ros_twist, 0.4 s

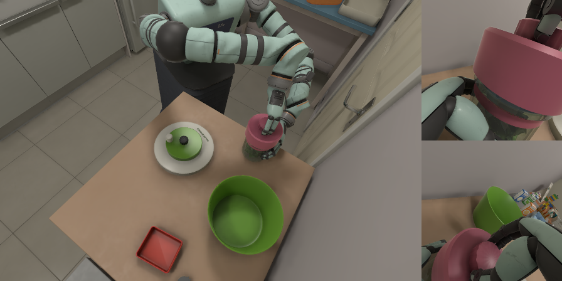R 615 -111 168, 0 0 -100, 67 -74 0, 40, tips 14 13 104, 17 65 105, 3 66 105. L 614 -107 50, -29 -86 -42, -95 32 -1, 81, tips 13 8 103, 19 -91 102, 4 -91 106. Base. Camera 811 -492 687, -39 33 -86, 54 84 8

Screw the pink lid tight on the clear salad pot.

right_twist: {linear: {x: 0.000, y: -0.001, z: 0.002}, angular: {x: 0.01, y: -0.01, z: -0.32}}
right_gripper: {position: 0.025}
right_thumb: {thumb_x: 0.000, thumb_y: 0.000, thumb_z: 0.000}
right_index: {index_x: 0.000, index_y: 0.000, index_z: 0.000}
right_middle: {middle_x: 0.000, middle_y: 0.000, middle_z: 0.000}
left_twist: {linear: {x: 0.000, y: 0.000, z: 0.000}, angular: {x: 0.00, y: 0.00, z: 0.00}}
left_gripper: {position: 0.071}
left_thumb: {thumb_x: 0.000, thumb_y: 0.000, thumb_z: 0.000}
left_index: {index_x: 0.000, index_y: 0.000, index_z: 0.000}
left_middle: {middle_x: 0.000, middle_y: 0.000, middle_z: 0.000}
cmd_vel: {linear: {x: 0.000, y: 0.000}, angular: {z: 0.000}}
